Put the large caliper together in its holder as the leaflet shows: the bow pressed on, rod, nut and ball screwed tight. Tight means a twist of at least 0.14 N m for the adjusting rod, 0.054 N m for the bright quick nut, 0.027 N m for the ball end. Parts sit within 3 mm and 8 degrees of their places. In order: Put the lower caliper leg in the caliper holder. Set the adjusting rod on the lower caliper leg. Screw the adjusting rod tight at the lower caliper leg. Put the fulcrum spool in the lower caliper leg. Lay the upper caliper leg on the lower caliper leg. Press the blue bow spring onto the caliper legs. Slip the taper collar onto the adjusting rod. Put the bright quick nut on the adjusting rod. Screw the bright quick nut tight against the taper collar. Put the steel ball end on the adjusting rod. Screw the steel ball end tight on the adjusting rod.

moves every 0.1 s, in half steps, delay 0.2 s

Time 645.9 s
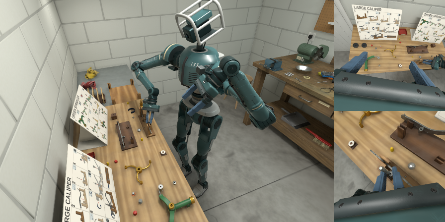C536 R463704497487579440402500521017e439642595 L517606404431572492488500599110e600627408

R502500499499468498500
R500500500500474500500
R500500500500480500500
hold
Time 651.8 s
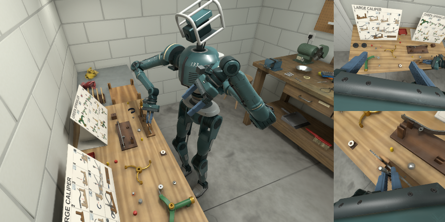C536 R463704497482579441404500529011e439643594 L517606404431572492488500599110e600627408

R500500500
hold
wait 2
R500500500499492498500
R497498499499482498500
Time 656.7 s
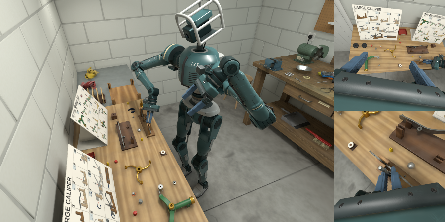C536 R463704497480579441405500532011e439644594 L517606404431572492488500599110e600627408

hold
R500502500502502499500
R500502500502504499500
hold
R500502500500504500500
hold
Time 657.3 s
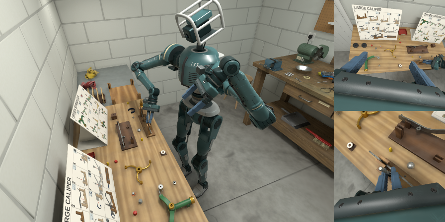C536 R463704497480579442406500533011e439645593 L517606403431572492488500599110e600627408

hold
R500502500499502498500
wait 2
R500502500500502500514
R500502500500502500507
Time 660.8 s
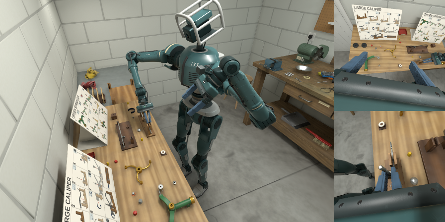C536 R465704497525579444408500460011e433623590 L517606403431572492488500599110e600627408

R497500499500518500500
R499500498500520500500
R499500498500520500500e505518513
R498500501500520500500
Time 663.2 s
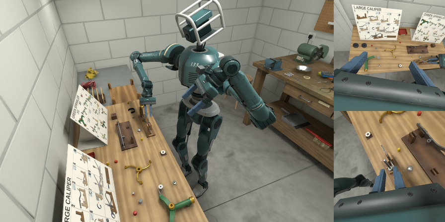C536 R463693504503579439400499495020e438626605 L517606404431572492488500599110e600627408

hold
hold
R490486508500504500500 L491514495500498500500
R476470516500508500500 L480530488502494499460
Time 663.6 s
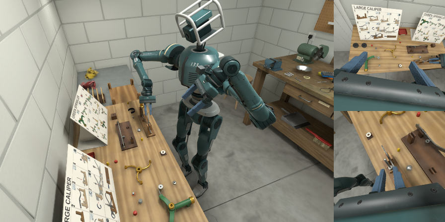C536 R463692504503579439400500495020e438626605 L517606403431572492488500599110e600627408

R461452526498512501500 L467550481501490497460
R448440536498516501500 L458564476501488497460
R433426548498520501500 L449582469501486497460
R421420557496522501500 L443594465501484497461
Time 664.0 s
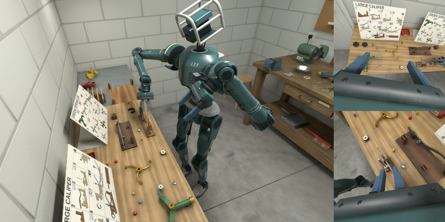C536 R456683509498579438400499503020e443621614 L511616400432573488482499598089e600630408

R413420563494524502500 L440602463500482496500
R409424564494524500500 L441604465501482497500
R405434565494526500500 L443606465501482497500
R405444565494526500500 L445608464501484497500
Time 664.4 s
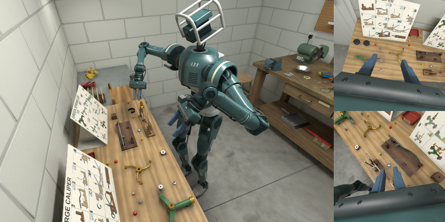C536 R437665523485576437402499522020e456616630 L498639392437575480469499595050e595638409

R415456562494524502500 L446610466499484498500
R428468552494520502500 L446608468499484498500e460556518
R446482538494516502500 L446610468500484500500e456554520
R463490526496510501500 L446610468500484500500
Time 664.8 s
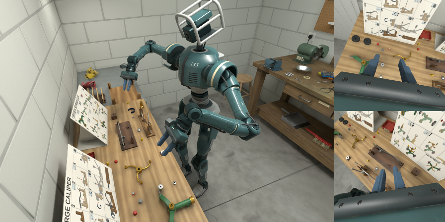C536 R422657534476573437407500536020e465616638 L488659386440576475460499592050e588648412

R482496514 L451612468499484498500
R495498504500502500500 L451610470499484498500
R500500500 L453608469500484500500
L454604471500486500500
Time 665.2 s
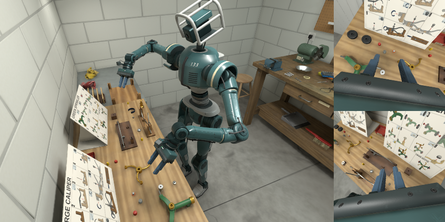C536 R417656538472572437408500540020e467616639 L477682379444577469451500587050e578658416

L461592477500488500500
L468574480498490501500
L479552485498492501500
L485534489
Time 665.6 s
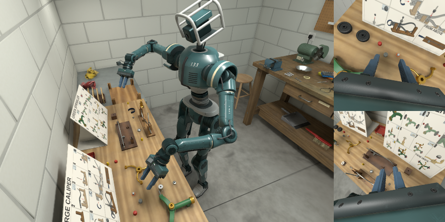C536 R417656538472572437408500540020e467616639 L469703374447577463443500582050e568664421

L493516494
hold
hold
hold
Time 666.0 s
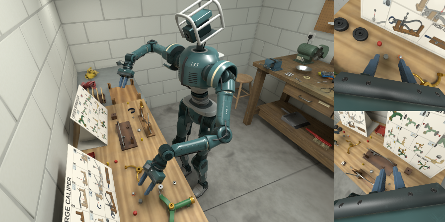C536 R417656538472572437408500540020e467616639 L468706373448577463442500582050e565665422

L497516493500498500482
L494534485
L490550480
L486554482
L486546486
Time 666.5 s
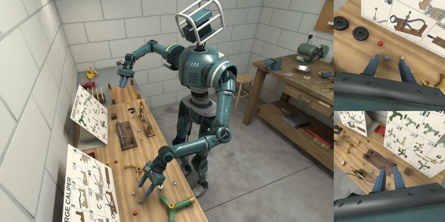C536 R417656538472572437408500540020e467616639 L467711371448577462441500581050e562665423

L488534492
L493518494
hold
hold
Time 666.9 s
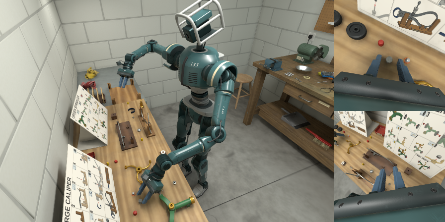C536 R417656538472572437408500540020e467616639 L464720368448577462442500581033e557665425

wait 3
L500502500
L499504498
L497508499
L496510500
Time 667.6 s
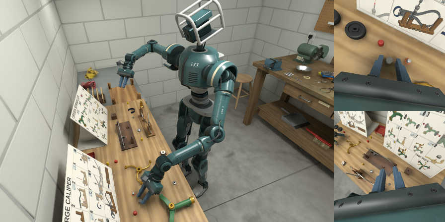C536 R417656538472572437408500540020e467616639 L464720368448577462441500581032e557665425

L497510499
L497510499
L499510498
L497510499
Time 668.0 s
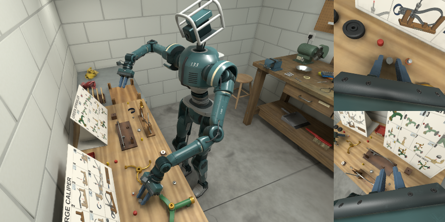C536 R417656538472572437408500540020e467616639 L464722368448577462441500581032e555665426

L497510499
L498510501
L500500500
hold
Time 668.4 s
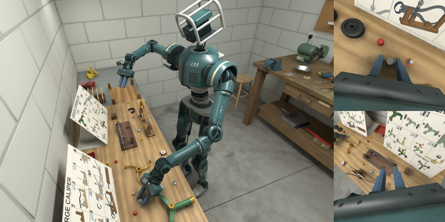C536 R417656538472572437408500540020e467616639 L463723367448576462441500581032e554665426

hold
hold
hold
hold
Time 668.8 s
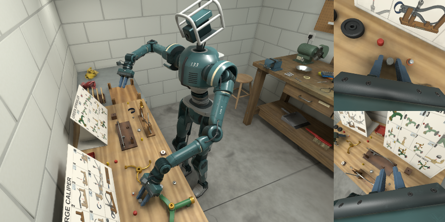C536 R417656538472572437408500540020e467616639 L463723368448577462441500581032e555665426

L498500501500500500468
hold
hold
hold
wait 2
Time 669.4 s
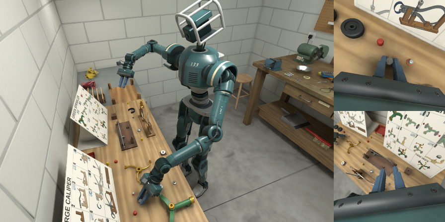C536 R417656538472572437408500540020e467616639 L463723368448577462441500581018e554665426

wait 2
L501482502
L501460508497506497500
L502438527488520492500
L503428551478536487500
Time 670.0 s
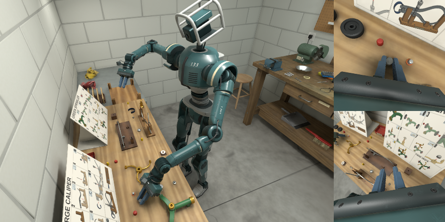C536 R417656538472572437408500540020e467616639 L463721368448577462442500581018e556665425

L505426582462554481500
L505430605450572472500
L506444623444582468500
L505454627440586468500
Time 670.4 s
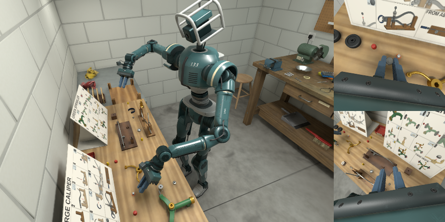C536 R417656538472572437408500540020e467616639 L464706381445575463469523592018e567663421

L505464631437586467500
L506470633435586468500
L505476631434586468500
L504484630434584470500
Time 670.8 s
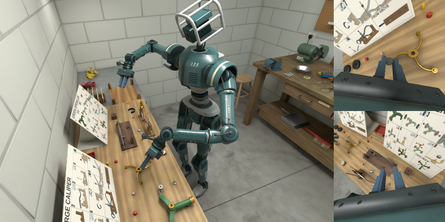C536 R417656538472572437408500540020e467616639 L465697407441573465532561573018e571658417

L504488613441572476500
L502492592451558481500
L500494582457552483500e452454482
L501496579459548484500e430412470
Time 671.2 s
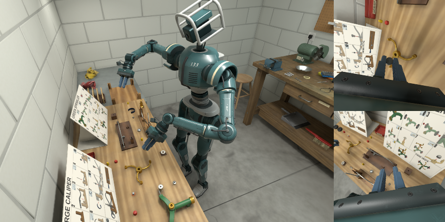C536 R417656538472572437408500540020e467616639 L466694431436570468570570513018e567656416

L503498572459544484500e414388472
L506502569461542483500e408396491
L505504571458544482500e405412510
L506508590449556479500e391424535
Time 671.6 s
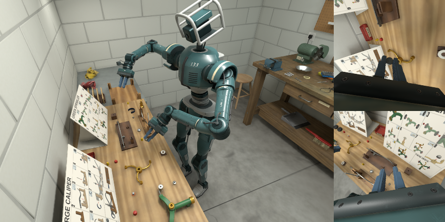C536 R417656538472572437408500540020e467616639 L466693447433568469574559468018e550637411

L507510609435566478500e378444561
L506512607435564478500e389468574
L505514593446554483500e412484571
L503514568461540488500
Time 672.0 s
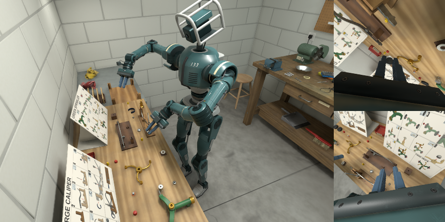C536 R417656538472572437408500540020e467616639 L467694467430565471557527423018e527625422

L502512544475526491500
L500504522487512494500
hold
L500500500
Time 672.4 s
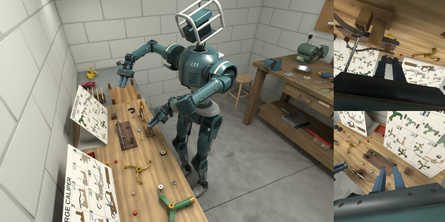C536 R417656538472572437408500540020e467616639 L467697480428564473536500407018e518623431

hold
hold
L500504500
L503510501
L503512501
